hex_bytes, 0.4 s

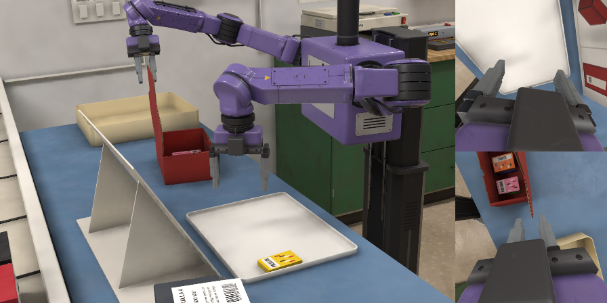R -256 371 1702, 10 90 -41, -98 1 -21, 29. L 4 483 1143, 0 100 1, -99 -1 16, 93. Base. Camera 1481, -2 34 94, 100 5 0

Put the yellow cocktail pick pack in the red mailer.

800800800800800800B02BF95B58538027FD3A3034800800800
